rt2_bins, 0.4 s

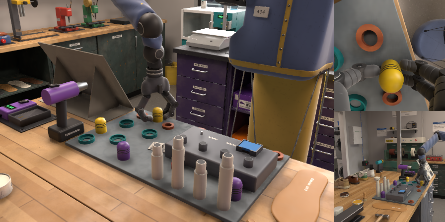R 567 -263 898, -2 3 -100, -90 43 3, 35, tips 0 -29 158, 15 28 160, -15 29 160. Base. Camera 1459 473 1428, -73 -56 -39, -61 79 0

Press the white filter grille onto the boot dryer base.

0 128 128 128 128 128 128 183 128 126 128 128 129 128 128 129 128 128 128 128
